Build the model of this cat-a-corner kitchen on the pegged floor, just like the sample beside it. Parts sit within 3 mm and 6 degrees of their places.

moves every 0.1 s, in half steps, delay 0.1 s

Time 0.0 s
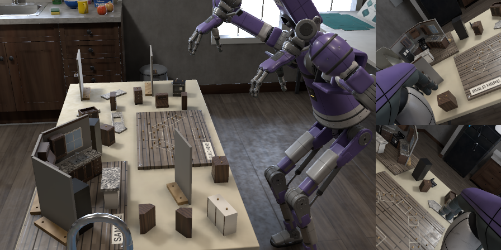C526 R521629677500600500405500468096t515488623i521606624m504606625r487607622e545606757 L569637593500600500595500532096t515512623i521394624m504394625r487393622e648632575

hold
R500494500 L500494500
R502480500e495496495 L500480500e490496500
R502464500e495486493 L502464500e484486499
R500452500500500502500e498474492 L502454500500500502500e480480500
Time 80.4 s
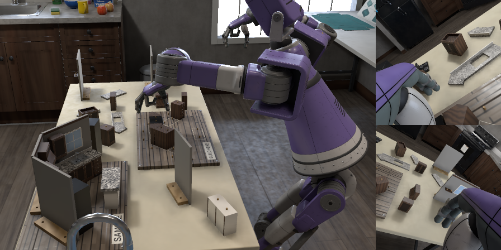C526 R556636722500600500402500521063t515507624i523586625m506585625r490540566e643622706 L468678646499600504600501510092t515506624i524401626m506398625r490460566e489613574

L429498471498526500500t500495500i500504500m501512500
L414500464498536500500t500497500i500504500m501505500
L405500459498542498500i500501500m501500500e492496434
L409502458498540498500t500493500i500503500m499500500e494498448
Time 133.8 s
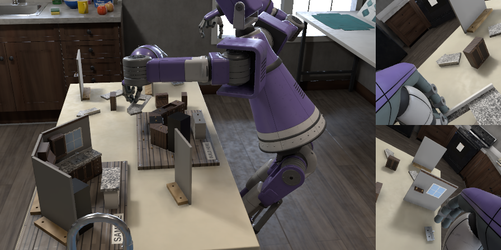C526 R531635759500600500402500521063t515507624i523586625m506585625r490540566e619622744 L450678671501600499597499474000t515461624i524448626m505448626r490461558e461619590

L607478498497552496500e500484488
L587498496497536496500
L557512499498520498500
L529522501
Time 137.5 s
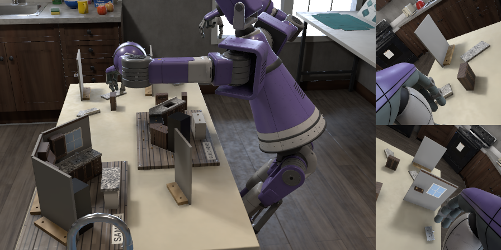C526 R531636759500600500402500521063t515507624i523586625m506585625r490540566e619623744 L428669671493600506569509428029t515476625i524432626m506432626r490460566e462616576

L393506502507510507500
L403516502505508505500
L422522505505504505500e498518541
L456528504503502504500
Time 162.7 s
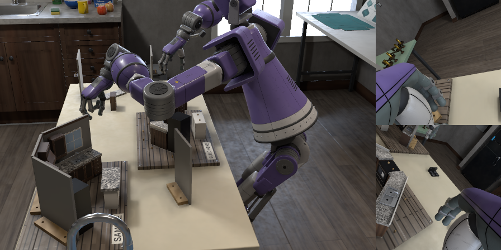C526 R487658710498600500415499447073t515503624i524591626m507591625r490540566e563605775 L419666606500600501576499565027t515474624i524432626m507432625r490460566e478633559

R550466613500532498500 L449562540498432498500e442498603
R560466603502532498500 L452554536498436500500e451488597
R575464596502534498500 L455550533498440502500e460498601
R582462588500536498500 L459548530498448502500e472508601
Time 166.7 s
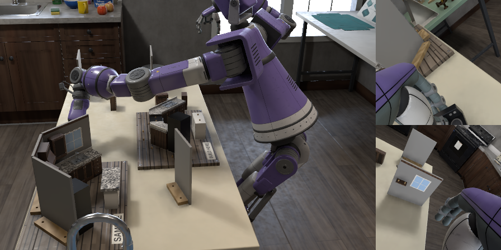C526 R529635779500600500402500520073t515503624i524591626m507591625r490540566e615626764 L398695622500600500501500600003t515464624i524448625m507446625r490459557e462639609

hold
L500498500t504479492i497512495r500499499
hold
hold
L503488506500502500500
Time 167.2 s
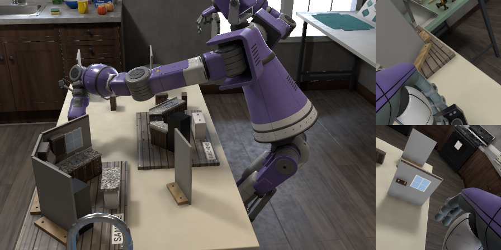C526 R529635779500600500402500520073t515503624i524591626m507591625r490540566e615626764 L398693622500600500501500600003t515464624i525448625m507446625r490457556e462638608

L511474514500506500500
L522464532500518500500
L536458552500530500500e498486470
L548454570500542500500e494466471
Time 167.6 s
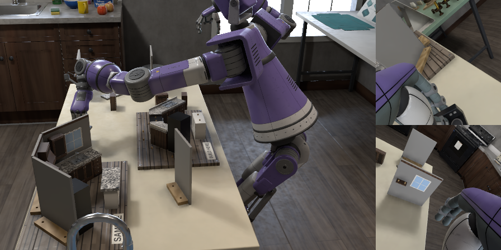C526 R529635779500600500402500520073t515503624i524591626m507591625r490540566e615626764 L402687627500600500511500599003t515464624i525448625m507446625r490457556e462638605

L559450582500552498500e492456477
L564452588500556498500e492458491
L562454590500556498500e493448503
L557460583500550498500e492438512
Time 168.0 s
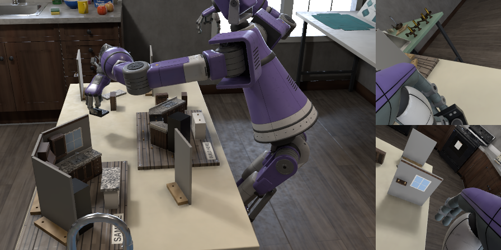C526 R529635779500600500402500520073t515503624i524591626m507591625r490540566e615626764 L414677645499600499547501588003t515464624i525448625m507446625r490457556e460630600

L550470572500540498500e493438518
L534484551502524500500e496454521
L522496532502512500500e499468516
L509502515e500486510
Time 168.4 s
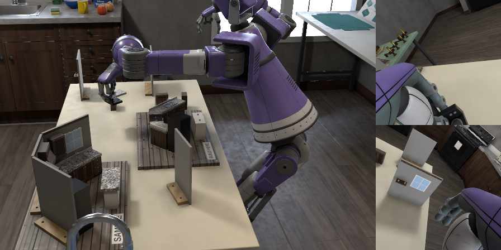C526 R529635779500600500402500520073t515503624i524591626m507591625r490540566e615626764 L424672658499600499568501573003t515464624i525448625m507446625r490457556e459618604

hold
hold
L500498500
hold
Lt505479492i496513495m499508496
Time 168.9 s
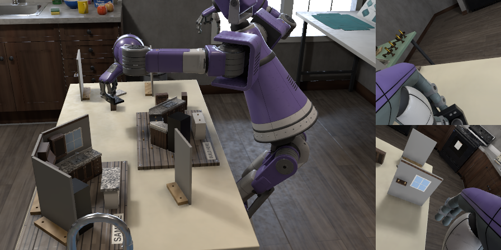C526 R529635779500600500402500520073t515503624i524591626m507591625r490540566e615625764 L425672659500600500569501573003t515464624i525448625m507446625r490457556e459616605

B499501503
B495503514
B490506529
B485508543
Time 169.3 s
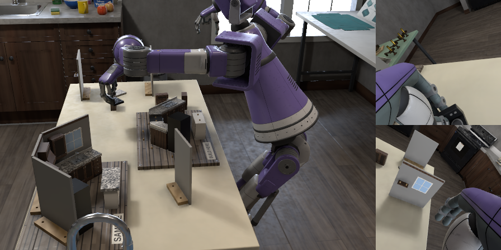C526 R526636777500600500402500518073t515503624i524591626m507591625r490540566e613625763 L425672654500600499567501575003t516465624i525448626m507446625r490457556e460616603

B481510554
B478512562
B476513568
B475513570
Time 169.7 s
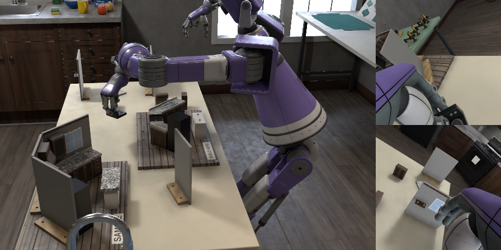C526 R511635760500600500400500500073t515503624i524591626m507591625r490540566e600625762 L433672621500600500553501585003t516465624i525448626m507446625r490457556e475616579

B476513568
Li496514494 B478512565
B481511557
B484509546
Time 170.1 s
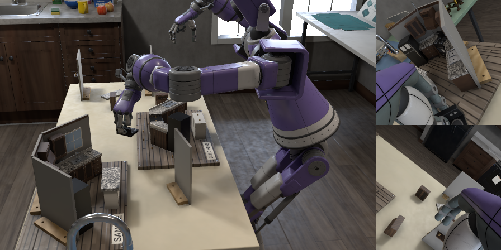C526 R497635736500600500402500480073t515503624i524591626m507591625r490540566e584625757 L449672585500600500534500594003t516465624i526449626m507446625r490457556e499616552

B488506533
B494503518
hold
Li494513493
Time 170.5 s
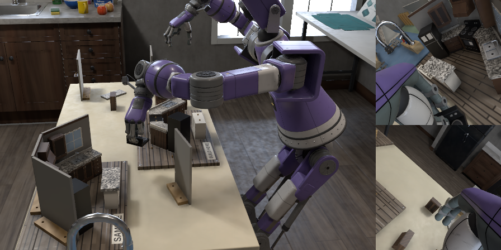C526 R493635726500600500404500471073t515503624i524591626m507591625r490540566e576625753 L459672571500600500526500597003t516465624i526449625m507446625r490457556e514616540

hold
hold
hold
Lt506478491i493513494
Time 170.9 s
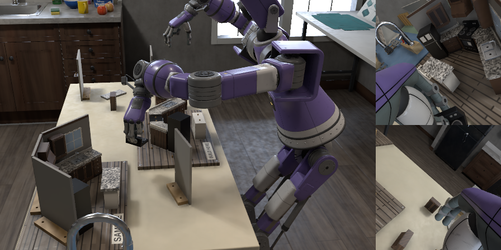C526 R493635727500600500404500472073t515503624i524591626m507591625r490540566e576625754 L458672572500600500526500597003t515465624i527450625m507446625r490457556e513616540

hold
hold
hold
L501484506500502500500e498482502
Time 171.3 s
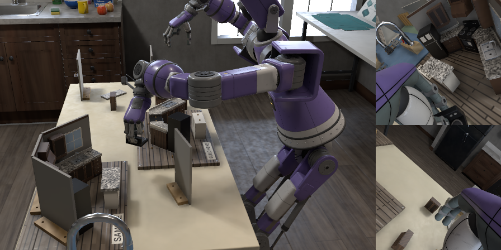C526 R493635726500600500404500472073t515503624i524591626m507591625r490540566e576625753 L458672572500600499526501597003t516465624i525449625m507446625r490457556e514616540

L501470518500506500500e496464509
L505466548500520500500e494446520
L509470582500536500500e490432534
L514484607500550500500e484452546
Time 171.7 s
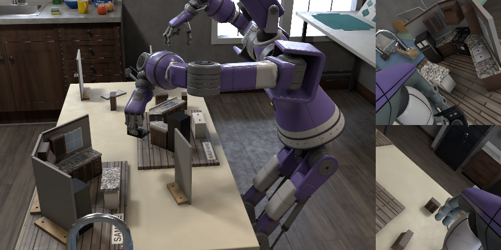C526 R493635726500600500404500472073t515503624i524591626m507591625r490540566e576626753 L458666579499600500537501593003t516465624i525449625m507446625r490457556e513609543

L518494625500560498500e481480548
L517498631500566500500e480490553
L515500630500566500500t507478491
L517502631500566500500
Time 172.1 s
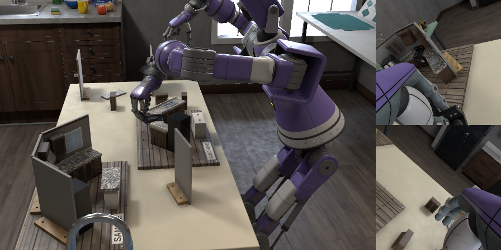C526 R493635726500600500404500472073t515503624i524591626m507591625r490540566e576626753 L462665606499600499574501567003t516465624i525449625m507446625r490457556e509602553

L516508627500564500500
L513522610502556502500
L510538586502544502500
L505544550502526500500
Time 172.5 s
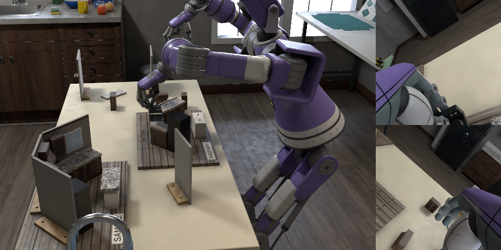C526 R493635727500600500404500472073t515503624i524591626m507591625r490540566e576626753 L466668632499600499596502528003t516465624i526449625m507446625r490457556e505604566

L501542518502512500500
L501532504
L500522500500500500500
L500512500
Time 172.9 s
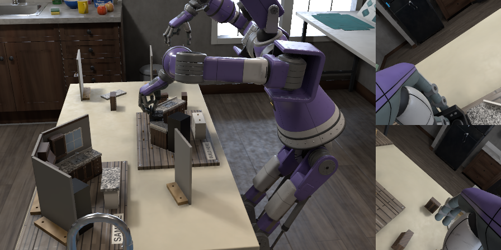C526 R493635726500600500404500472073t515503624i524591626m507591625r490540566e576626753 L466676637499600499598502519003t516465624i526449625m507446625r490457556e504609569

hold
hold
L500500498
L498502498500494500500
L498506498498490498500
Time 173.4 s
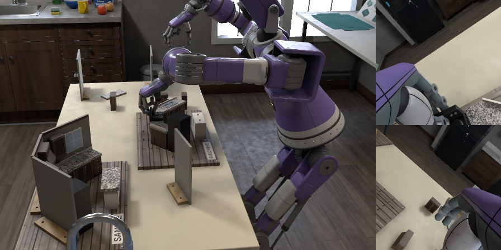C526 R493635726500600500404500472073t515503624i524591626m507591625r490540566e576626753 L466677636499600499598502520003t516465624i526449625m507446625r490457556e504610569

L498510498498492498500
L500510500t507478492m499507497
L500510500
L500510500
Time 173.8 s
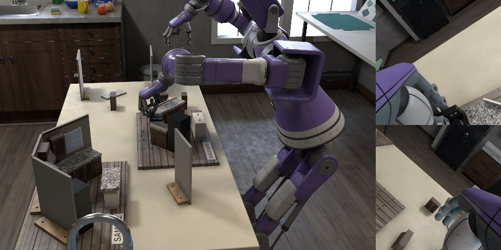C526 R493635727500600500404500472073t515503624i524591626m507591625r490540566e576626753 L466679636499600498597501524003t516465624i526449625m507446625r490457556e503612571

hold
hold
Rt500503500i500498500m500497500 Lt505483494i495511495m499505497
Rt500508500i500492500m500491500 L500500500t502494498i498504498m500502499
Rt500512500i500489500m500488500 Lt500501500i501500500m500499500
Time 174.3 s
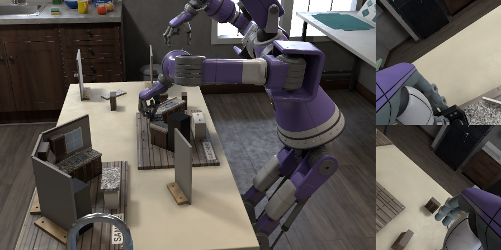C526 R493635726500600500404500472071t515504624i524590626m507589625r490540566e576626753 L466680636499600498597501524003t516465624i525449625m507446625r490457556e503612571

R498498502t500511500i500489500m500488500 L500498500t500502500i501499500m500499500
R492492510t500511500i500488500m500488500 L500492500t500502500i500498500m500498500
R482488522500502500500t500510500i500489500m500495500 L500484500t501502500i500498500m500498500
R460498546500506500500t500508500i500494500m500495500 L500476500t501505500i500493500m500493500r500501502e502480500
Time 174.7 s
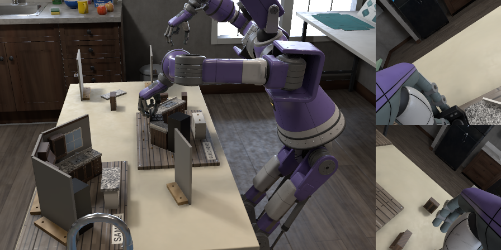C526 R492634728500600500404500472042t515517625i524575626m507574625r490540566e575625754 L466679636499600498597501524008t516468624i526447625m507444625r490457556e503612571

R440512569500508500500t500503500i500497500m500497500 L501472496t500505500i500489500m500492500r500501505
R427524587500512500500t500499500i500498500m500499500 L504466487t499502500r500501505
R420530595500514500500t500504499i499496499m499497499r500500499 L511464473i498494500m499497500r500501506
R418534595502514502500t500502500i500499500m500499500r500500501 L523456449500502500500r500501505
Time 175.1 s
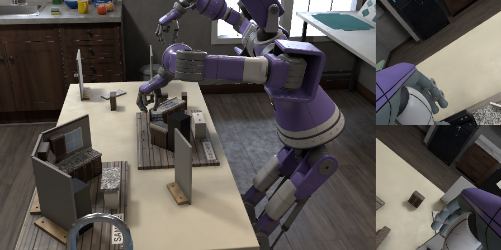C526 R479637744501600499402501479034t515522625i524570626m507571625r490540566e569621754 L467672634499600498597501524021t516472624i525436625m507436625r490458561e504608569

R420538593502514502500t500504500i500499500m500498500r500500499 L534454422500506500500r500501504e527464417
R428538583502514502500t500499500i500502500m500500501r500500501 L540454403500508498500r500501503e541462396
R442538570502510502500t500499500 L545458394500508498500e555472384
R465534541 L546462391500508500500e567482383
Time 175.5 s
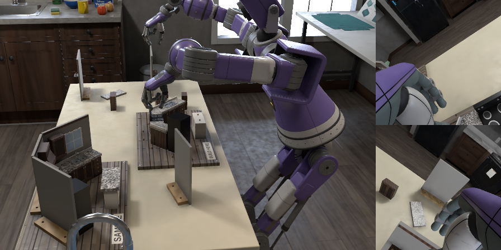C526 R462645763501600499401501488030t515525624i524569625m506570625r490540566e557616753 L474662616499600498598501520021t515471624i524435625m506436625r490460566e510601552

R485530519502502502500 L546464391500508498500e580488387
R497516507 L546464387500508498500e597492388
L541464386500510498500e612500393
L535466385502510498500
